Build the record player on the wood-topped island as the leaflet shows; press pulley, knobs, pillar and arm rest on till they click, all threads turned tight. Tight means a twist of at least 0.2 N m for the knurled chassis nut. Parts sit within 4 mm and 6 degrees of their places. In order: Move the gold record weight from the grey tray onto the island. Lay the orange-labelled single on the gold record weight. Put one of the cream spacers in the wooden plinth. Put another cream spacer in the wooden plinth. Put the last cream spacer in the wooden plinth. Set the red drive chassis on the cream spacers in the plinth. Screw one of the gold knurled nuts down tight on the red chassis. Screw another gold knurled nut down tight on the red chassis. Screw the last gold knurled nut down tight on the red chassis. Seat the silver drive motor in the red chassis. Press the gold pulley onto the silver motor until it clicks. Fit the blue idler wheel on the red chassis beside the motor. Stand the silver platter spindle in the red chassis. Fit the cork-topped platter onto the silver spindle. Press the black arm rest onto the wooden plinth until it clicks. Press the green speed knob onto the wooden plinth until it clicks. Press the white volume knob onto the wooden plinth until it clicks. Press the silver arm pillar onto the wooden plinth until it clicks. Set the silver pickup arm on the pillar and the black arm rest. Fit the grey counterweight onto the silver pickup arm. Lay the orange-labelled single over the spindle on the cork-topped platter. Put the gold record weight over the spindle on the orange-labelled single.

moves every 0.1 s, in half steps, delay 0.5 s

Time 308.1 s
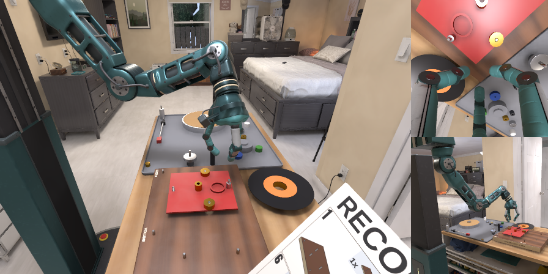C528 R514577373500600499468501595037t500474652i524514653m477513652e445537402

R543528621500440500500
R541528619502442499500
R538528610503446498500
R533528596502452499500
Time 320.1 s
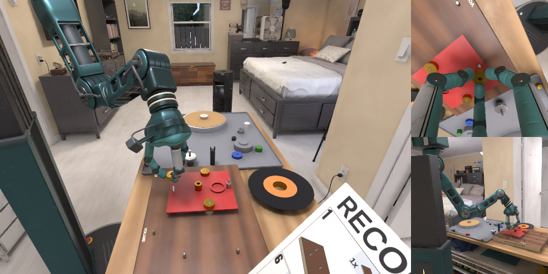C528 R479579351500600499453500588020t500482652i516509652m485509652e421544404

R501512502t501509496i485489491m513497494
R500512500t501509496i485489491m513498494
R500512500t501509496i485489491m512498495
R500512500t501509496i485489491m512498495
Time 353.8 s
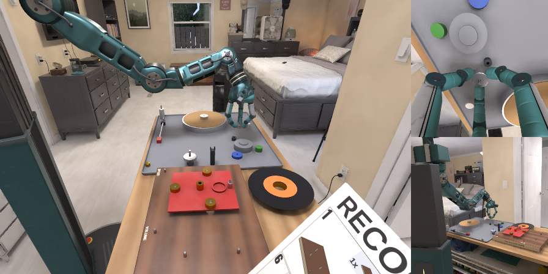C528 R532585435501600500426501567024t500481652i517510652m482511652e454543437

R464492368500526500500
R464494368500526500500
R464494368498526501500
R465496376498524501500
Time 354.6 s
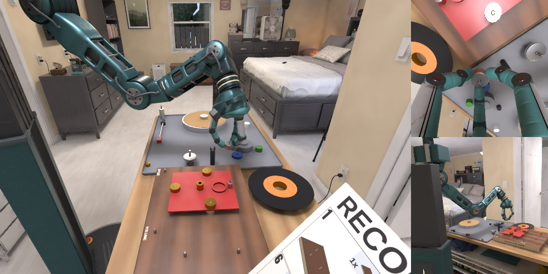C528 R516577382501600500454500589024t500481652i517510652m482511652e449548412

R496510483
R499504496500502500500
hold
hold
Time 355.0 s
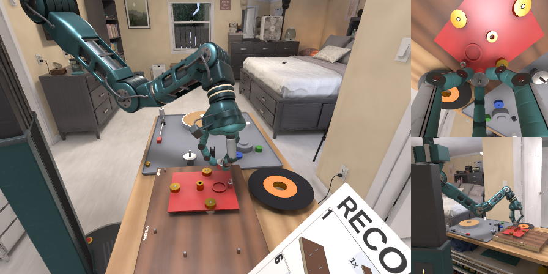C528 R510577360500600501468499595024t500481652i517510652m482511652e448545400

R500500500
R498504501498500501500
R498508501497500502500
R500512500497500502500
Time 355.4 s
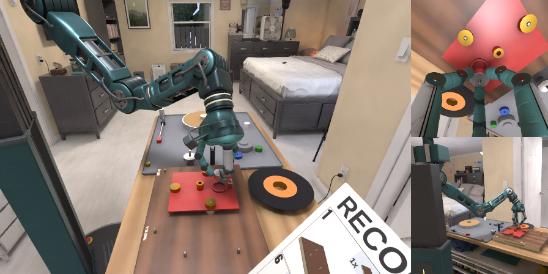C528 R508580353500600500472500596024t500481652i517510652m482511652e447545398

R500512500497500502500
R498512501497500502500
R498512501497500502500
R499512498497500502500
R500510500498500504500
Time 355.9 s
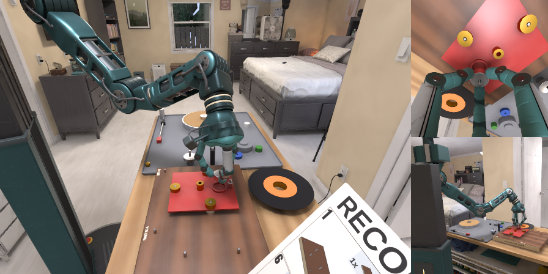C528 R507580353499600499472501596024t500481652i517510652m482511652e447545398

R500510500498500504500m515490491
R500510500m515490491
R500510500m515490491
R500508500m515490492
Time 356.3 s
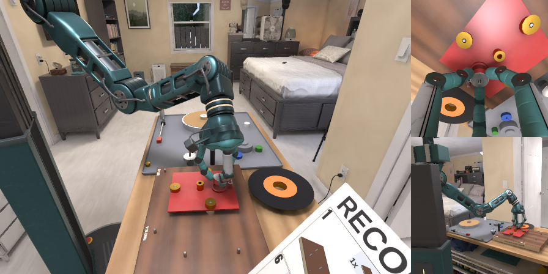C528 R507583353498600497472502596024t500481652i517510652m482511652e447546399

R502504503
R502504503
R500502500506500494500m515490492
R498504497511500491500m515490492
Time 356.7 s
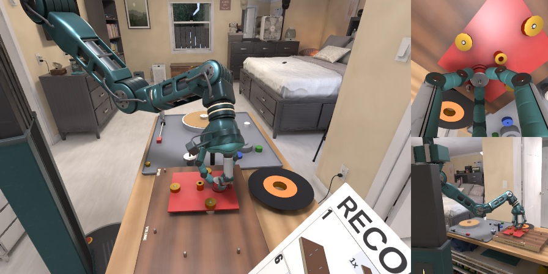C528 R507585353496600495472503596024t500481652i517510652m482511652e447546400

R496504498m515490492
R497506499m515490492
Rm515490492
R500504500500500500500m515490492
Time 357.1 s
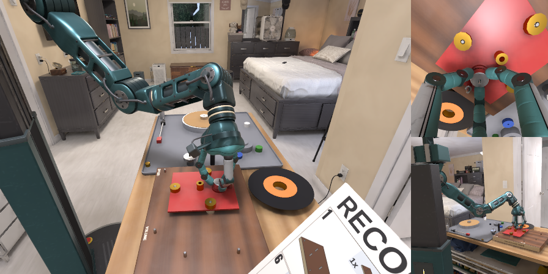C528 R508587353496600495472503596024t500481652i517510652m482511652e447546400

Rm515490492
Rm515490492
R500500500m515490492
Rm515490492
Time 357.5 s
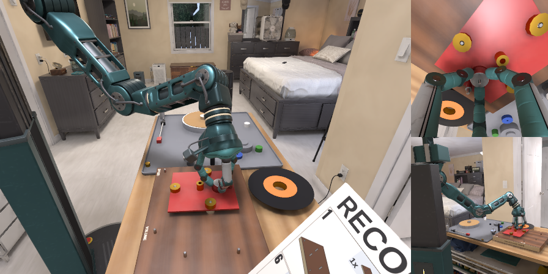C528 R507587353500600500472500596024t500481652i517510652m482511652e445547399

Rm515490492
Rm515490492
Rt500509496i488493494m511492495
R500502500t500503499i496498499m504497499
R500504500500502500500t500499500i501500500m499500500
R500506500t500499500
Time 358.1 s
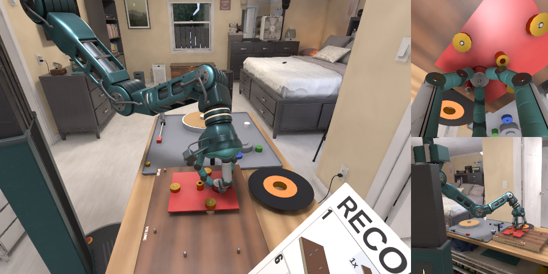C528 R507587353500600500472500596024t500481652i517510652m482510652e445547399

R500502500500500500500t500499500i501501500m498501500
R498478501t500498499i502501499m497502500
R495452503500498500500t500494499i504503499m495503500
R486444512500498500500i504503500m495503501
R470456523500496500500m498501501
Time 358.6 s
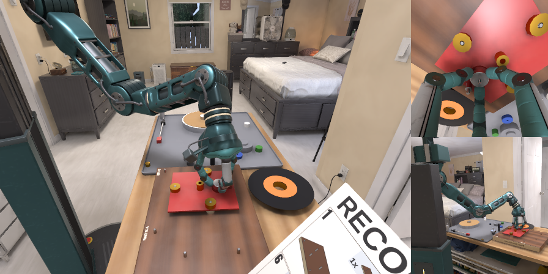C528 R507587353500600500472500596026t500479653i518511653m481511652e445547399

R444478542501494502500t500499501
R421498558501492502500
R405512571501490502500
R395516577501488502500
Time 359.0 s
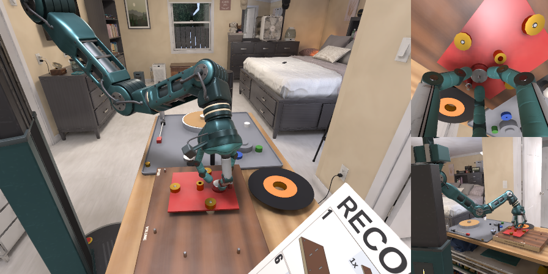C528 R507583353501600500472500596032t500476652i520512652m479512652e446547398

R392524580501488502500
R392530580499488503500
R394536579499488503500
R395540577501490502500
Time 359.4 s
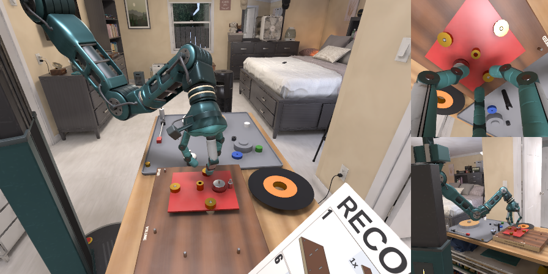C528 R497577361501600500468500595038t500472653i523513652m476514653e439553402

R404540569501490502500
R416538559501492502500
R440536543502494503500
R461534528501496502500
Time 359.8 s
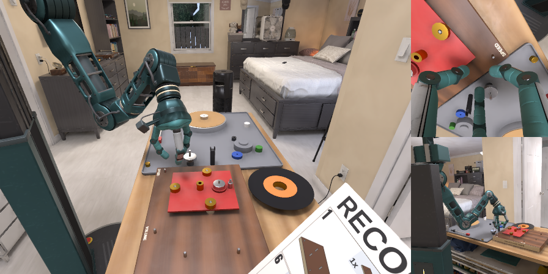C528 R476582377501600499461501592038t500473653i523513652m476514652e421566413

R483522514
hold
hold
hold
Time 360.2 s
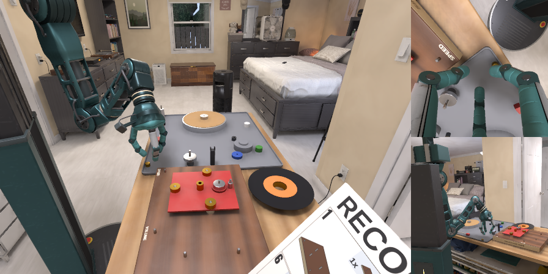C528 R458588390501600499455501589038t500473653i523513652m476514652e398573424

R496516501t500504500i498499500m502499500
R491528501503500501500t500506500i496498500m504497500
R493532500
R497528499t500502499i498499499m502499499
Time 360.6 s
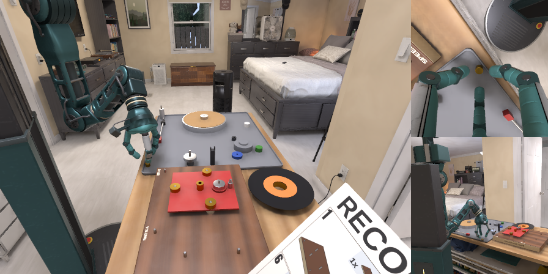C528 R451594396500600499453501588038t500473653i523513652m476514652e390573426

R500520500t500506497i493496497m508496497
R500512500t500501500i499499500m501499500
Rt500499501
hold
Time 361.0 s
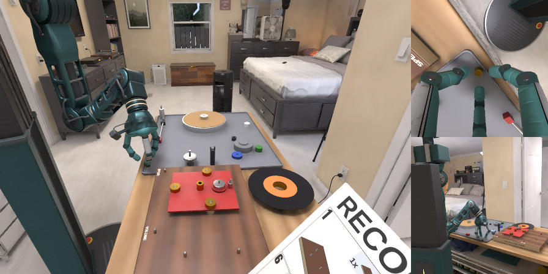C528 R450597396500600500453500588034t500476653i522513652m478513653e388573427

R500500500
hold
Rt500502500i498499500m502499500
Rt500505500i496498500m504498500
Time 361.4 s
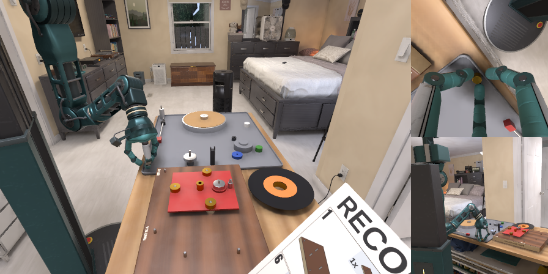C528 R450601396500600501453499588022t500481651i517510651m484509651e385573428

hold
Rt500505500i496498500m504498500
Rt500505500i496498500m504498500
Rt500505500i496498500m501500500
Rt500503499i498499499m503498499
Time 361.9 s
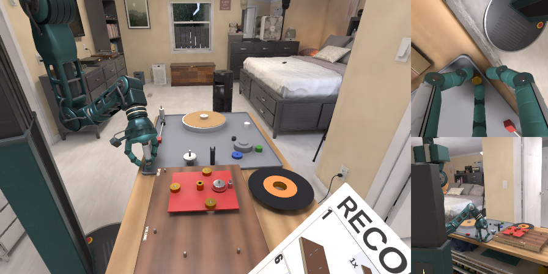C528 R450601396500600501453499588026t500479652i518511652m482511652e385573428

Rt500507496i493496495m509495495
Rt500511494i487493492m515492492
Rt500512494i486492492m516491491
R503496501i488493493
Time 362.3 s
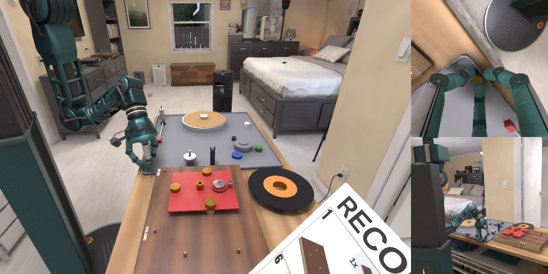C528 R450601395500600500453500588017t500484653i514508653m485508653e385573428

R504476499i489494494
R510454493t500511494i492495496
R525444483t500510495i490494495
R542446469500502500500t500508496i492495495m510494494
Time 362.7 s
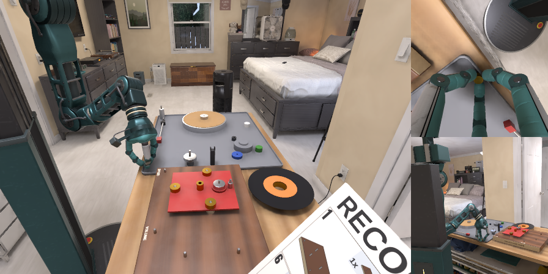C528 R450601395500600501453499588013t500486652i512507651m487508652e385573428

R567454453500504500500t500506497i494496496m508495496
R587460439498504501500
R599460431498504501500
R599462429500506500500t500507497i493496496m509495495
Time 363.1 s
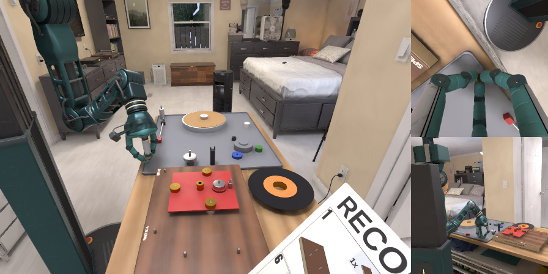C528 R451597395500600501453499588007t500488651i509505650m489506651e388573427

R599468429499506498500t500508496i491495494m510494494
R599472429499506498500t500509495i490494493m512493493
R602478429499504498500t500510495i489494493
R600482430499504498500
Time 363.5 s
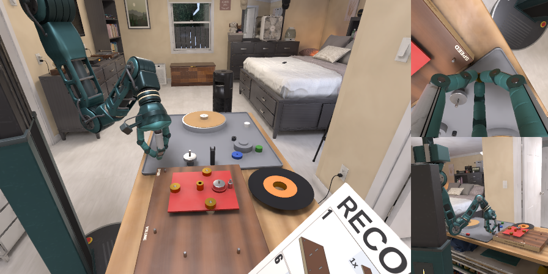C528 R466586384500600500455500589008t500487651i509505650m489507651e408571420

R593488438499504498500
R580492444499504498500
R559502458498504497500
R540512473
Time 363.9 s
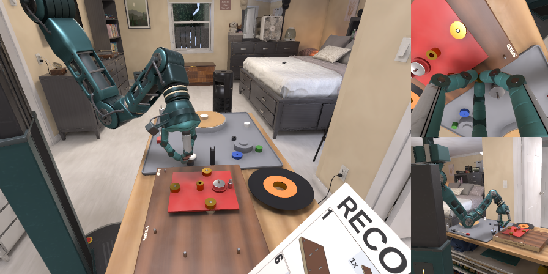C528 R486579369499600501458499591007t500487651i509505650m489506651e428562409

R521512488
R509506496t500509496i488493492
hold
R500502500
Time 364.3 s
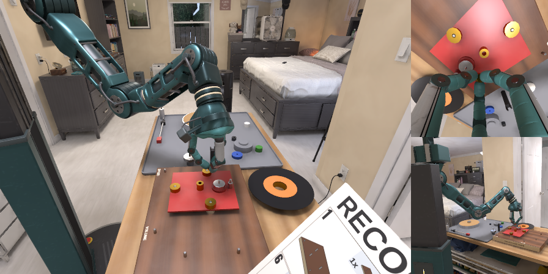C528 R502577357499600501460498592007t500488651i509505650m489506651e443549400

hold
hold
hold
R498504501
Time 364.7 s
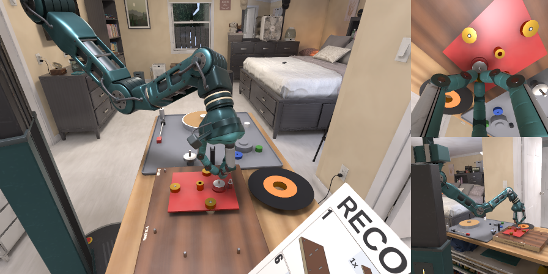C528 R508579353500600500462500592007t500487652i509505650m489506651e446545397

R497510499
R494512499
R494512499
R496510498
R497510499
R498512501i487493491m511493494
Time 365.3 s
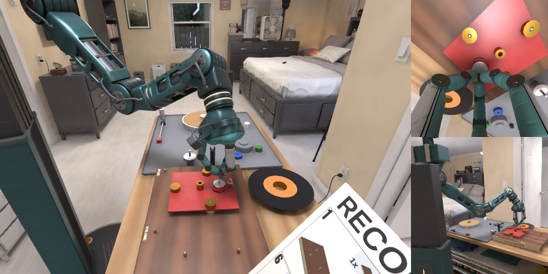C528 R508579353500600500461500592007t500487652i509505650m489506651e446546398

R500516500
R501520502
R502502499500500500500
hold
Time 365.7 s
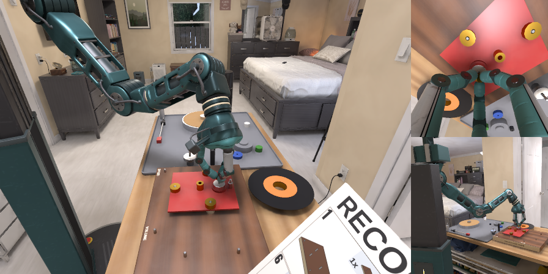C528 R507581353500600500461500592007t500487652i509505650m489506651e445547398

hold
hold
R501502502
hold
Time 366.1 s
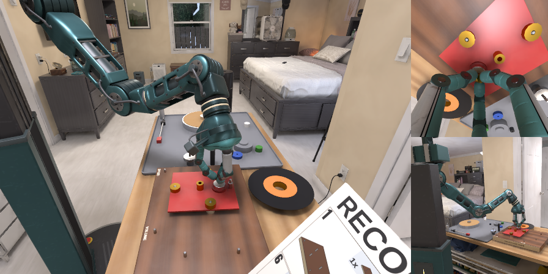C528 R507582353501600500461501592007t500487652i508505650m489506651e445547398

Rt500508496i486492490
R503496501501500502500
R501490502
R501488502
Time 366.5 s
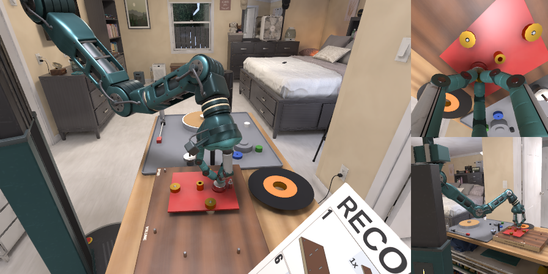C528 R507582353501600500461500592007t500487652i509505650m489506651e445547398

R500492500
hold
hold
hold
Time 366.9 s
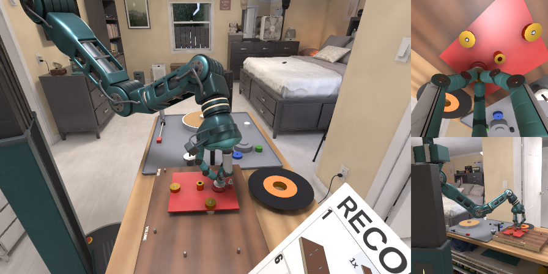C528 R507582353500600500461500592007t500487652i509505650m489506651e445547398

R500502500m510494495
R500506500
R498510501
R498512501
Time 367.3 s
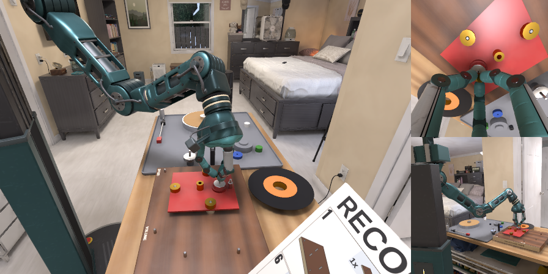C528 R507580353500600500461500592007t500487652i509505650m489506651e445547398

R498512501
R500514500
R500518500
R503512501
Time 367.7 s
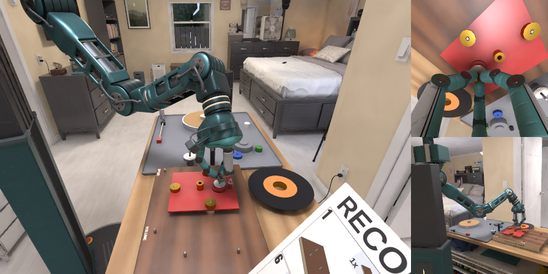C528 R507581353500600500461500592007t500487652i509505650m489507651e445547398

hold
R503502501
hold
hold
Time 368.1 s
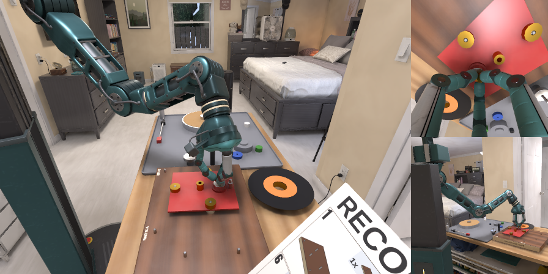C528 R506583353500600500461500592007t500487652i509505650m489507651e445547398

hold
hold
hold
R503492501
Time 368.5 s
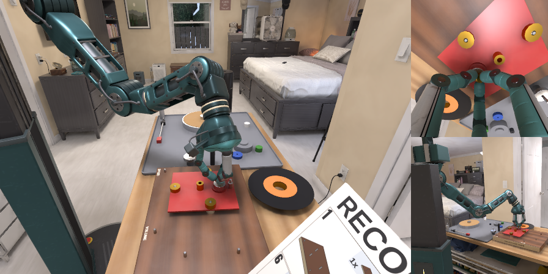C528 R506583353500600500461500592007t500487652i509505650m489507651e445547398

R503482501
R503482501
hold
R498498501
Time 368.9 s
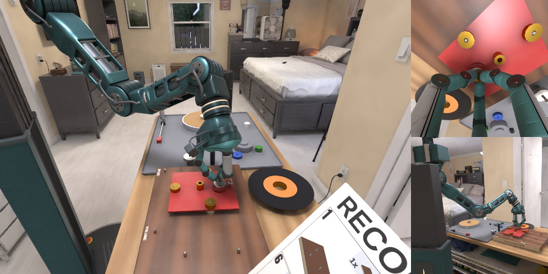C528 R506583353500600500461500592007t500487652i509505650m489507651e445547398

hold
hold
R500504500
R500510500t500507497
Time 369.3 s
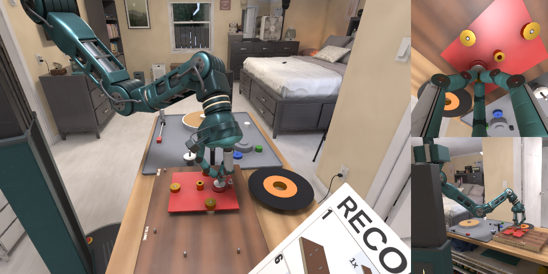C528 R507581353500600500461500592007t500487652i509505650m489507652e445547398

R498512501
R498512501
R499512503
R501516502
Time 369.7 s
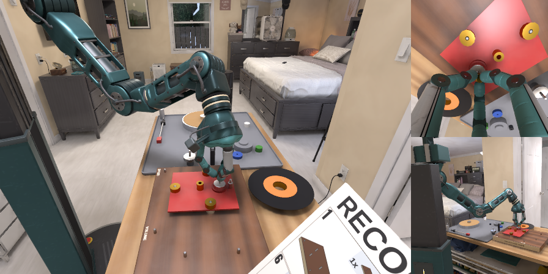C528 R507580353500600500461500592007t500487652i509505650m489507652e445547398

R501520502
hold
hold
R504502499
